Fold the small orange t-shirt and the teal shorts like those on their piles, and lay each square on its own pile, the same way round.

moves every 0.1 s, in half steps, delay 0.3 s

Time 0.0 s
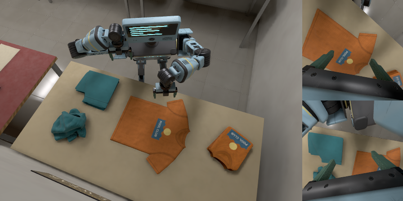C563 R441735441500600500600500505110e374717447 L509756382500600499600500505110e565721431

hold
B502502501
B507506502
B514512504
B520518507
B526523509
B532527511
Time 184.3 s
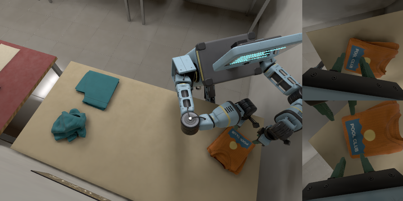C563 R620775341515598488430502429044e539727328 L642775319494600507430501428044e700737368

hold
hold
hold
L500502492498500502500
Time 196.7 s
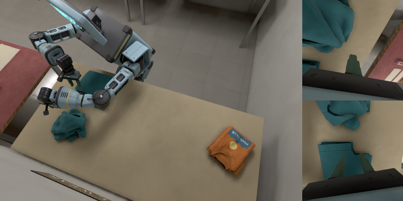C563 R357772414498598481401501517044e301725476 L321777377467594509407466516000e416740371

R508492476504478504500 L525486464496484496508
R510492472502472506500 L531484455494480494505
R509492470502470506500 L533484455494480494500
R509492468504468506500 L533488455494480496505
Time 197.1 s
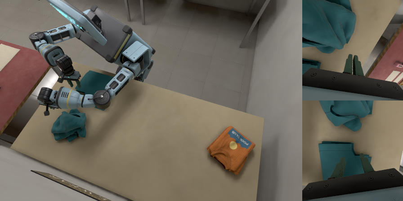C563 R357771412498598482400500510044e302725474 L324776374467594506406467511010e417739370

R509492468504468506500 L531490455494480494500
R509494470502470506500 L531490455494480494504
R507496470502470506500 L529492459494478494500
R507496470502470506500 L527496460494478494503e514486494
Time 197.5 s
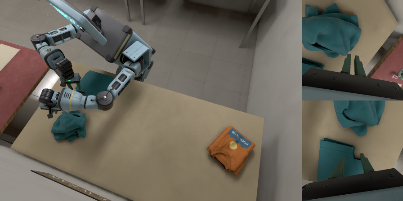C563 R359770405497599484401495486044e307724469 L331773363471596497404471498012e422737367

R507498470502470506500 L525496462494480494500e512484496
R508500472504470506500 L525496462494480494504
R508500472504470506500 L525500462496480496500
R506500472502470504500 L525502464500482496504
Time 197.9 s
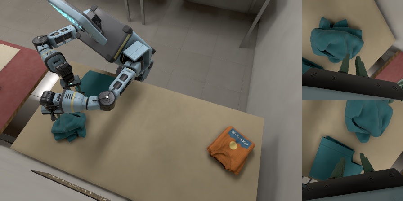C563 R361768398496599486407491463044e312723464 L337771354476596488405475484019e425734365

R506500472500468504500 L523504464502482498500
R506504472500468504503 L521506466504482498504
R506506472500470504500 L523510466504484498500
R508506472500470504500 L521512466504484498504
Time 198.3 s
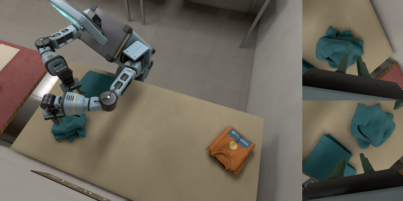C563 R362768392496599487419489442044e317723459 L343771346482597484407477470027e428733364

R506506474502470504500 L519514468504484500500
R506508474502468504500 L519516470504484500505
R506510474500468504500 L519520470504484498500
R506510474500470504500 L518522472504484498503
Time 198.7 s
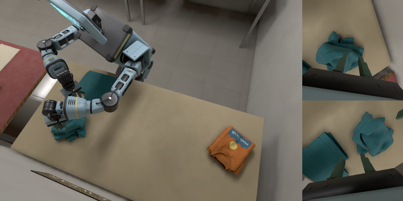C563 R364770386495599487436487425047e321724456 L348773338485598484412480458035e430734363

R504510476500472504503 L516522474504486498500
R504510480500476504500 L514518478502488500500
R504508486500482502500 L510514484502490500500
R502506490500488502500 L506512490502494498500
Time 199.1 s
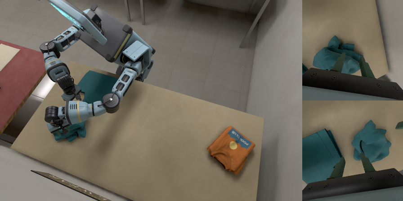C563 R365772380496599487456486411047e326725452 L352778332488598486417482447043e431736363

R500504496500494500500
L500502500500498500500
R500500500500500500500
hold
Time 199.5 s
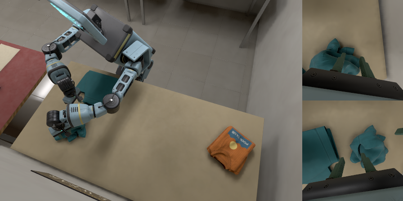C563 R365773377495599487467486407050e329726450 L354781328489599487421483441043e431737363

R500498502 L500502500
R496492516 L498512502
R491482532 L494526504502502500497
R483474552 L490542508504502500500e496516502
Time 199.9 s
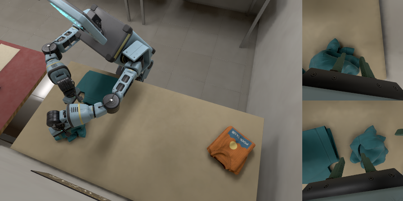C563 R365773377495599487468486406050e329726450 L354781328489598487421483441043e431738363

R479468568 L486554510504502500500e494520504
R477464574 L486558510504502500497
R479462570 L486554510504502502500
R485474552502500502500 L492544506
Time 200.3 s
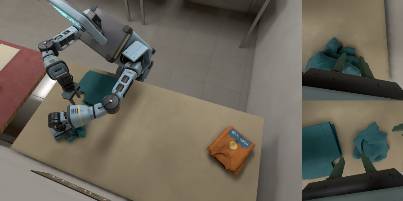C563 R363769386496599487467486407050e323725454 L352788330489599489421484441040e431740363

R491484532 L496526504502500500500
R496492516 L498512502
L498504500
hold
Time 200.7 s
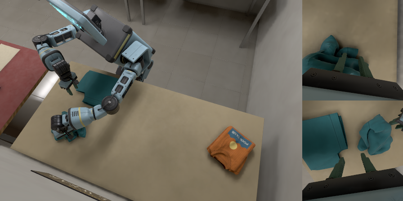C563 R359762399495599487468486406050e313721463 L350799332488599491420485442037e428746364

hold
hold
L498506498502500498500
L496516496504500496500
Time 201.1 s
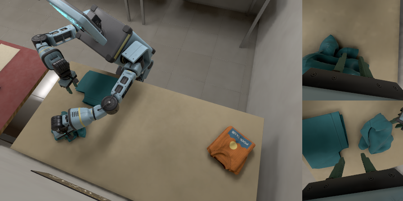C563 R359762401495599487468486406050e312720464 L350800332489599492420486442037e428746364

L492526494506500492500
L492532494508502490500
L496536498508502490500
L500536500506500492500
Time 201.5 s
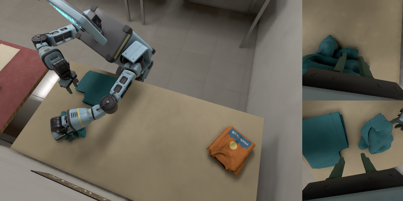C563 R359762401495599487468486406050e312720464 L349802331491599494420489442037e426747366

L500526500
L500516500500500498497
L500508498500500498500
hold
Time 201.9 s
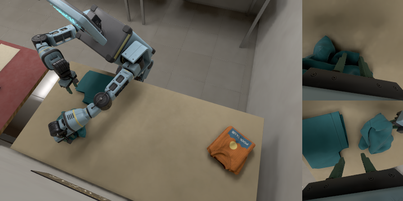C563 R359762401495599487468486406050e312720464 L348809330498600499419497442037e415749372

hold
hold
hold
L500502500500500500503
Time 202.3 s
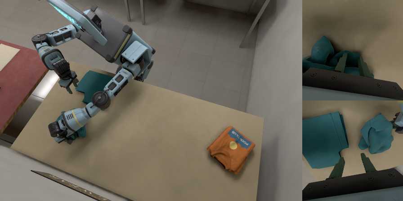C563 R359762401495599487468486406050e312720464 L348811330499600499419498442034e412749374

hold
L500500500500500500497
L500500500
hold
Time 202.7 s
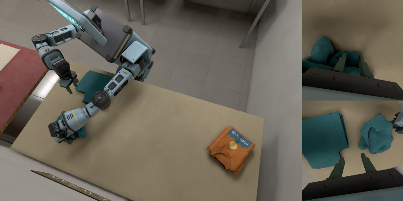C563 R359762401495599487468486406050e312720464 L348811330499600499419498442037e412749374

L500504500
L500506500
L500506500
L500506500
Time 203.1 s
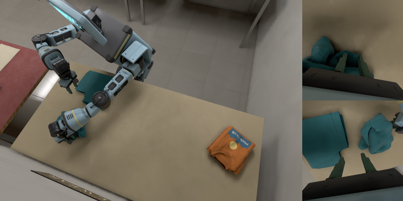C563 R359762401495599487468486406050e312720464 L348811330499600499419498442034e412749374

L500504500500500500503
L500504500500500500493
L500506500
hold
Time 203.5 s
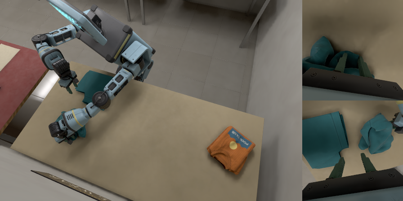C563 R359762401495599487468486406050e312720464 L348812330499600499419498442034e412750374

hold
L498506498500500500490
hold
L498506500
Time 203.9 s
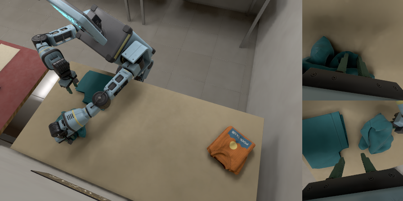C563 R359762401495599487468486406050e312720464 L348812330499600499419498442027e412750375

hold
L498506500500500502491
hold
hold
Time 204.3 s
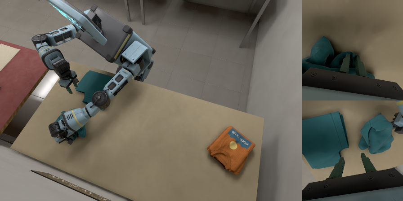C563 R359762401495599487468486406050e312720464 L348812330499600499419499442017e412750375

hold
hold
hold
hold
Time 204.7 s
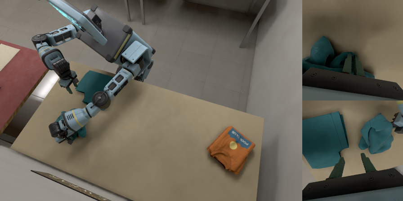C563 R359762401495599487468486406050e312720464 L348812330498600499419498442008e412750375

L498508498
hold
L500506498
hold
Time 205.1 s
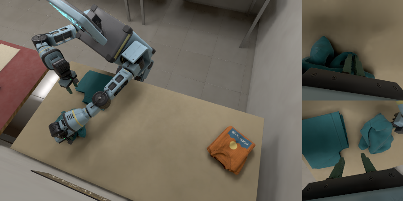C563 R359762401495599487468486406050e312720464 L348812330498600499419498442008e412750374

hold
hold
hold
hold
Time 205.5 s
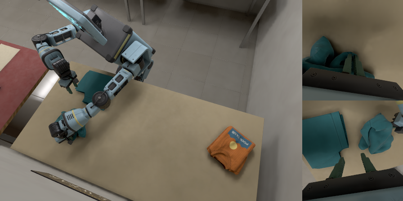C563 R359762401495599487468486406050e312720464 L348812330498600499419498442008e412750375

hold
hold
hold
hold
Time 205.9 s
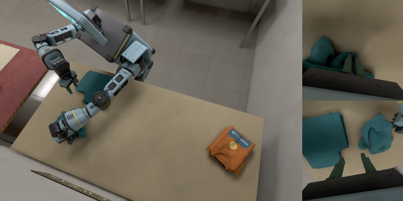C563 R359762401495599487468486406050e312720464 L348812330498600499419498442008e412750375

hold
hold
hold
hold
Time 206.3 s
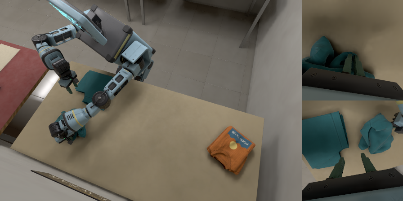C563 R359762401495599487468486406050e312720464 L348812330498600499419498442008e412750375

hold
hold
hold
hold
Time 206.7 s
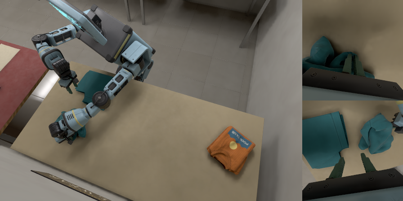C563 R359762401495599487468486406050e312720464 L348812330498600499419498442008e412750375

hold
hold
hold
hold
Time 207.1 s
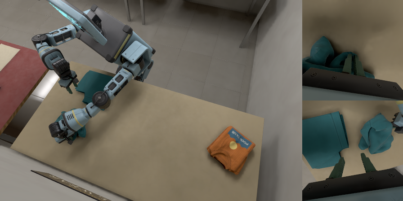C563 R359762401495599487468486406050e312720464 L348812330498600499419498442008e412750375

hold
hold
hold
hold
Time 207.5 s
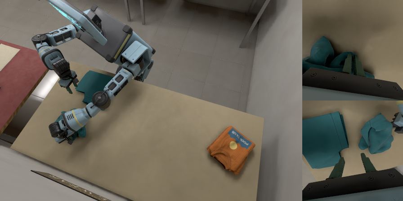C563 R359762401495599487468486406050e312720464 L348812330498600499419498442008e412750375

hold
hold
hold
hold
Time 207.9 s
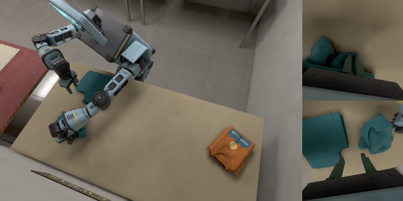C563 R359762401495599487468486406050e312720464 L348812330498600499419498442008e412750375

hold
hold
hold
hold
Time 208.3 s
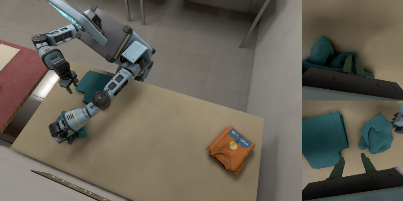C563 R359762401495599487468486406050e312720464 L348812330498600499419498442008e412750375

hold
hold
hold
hold
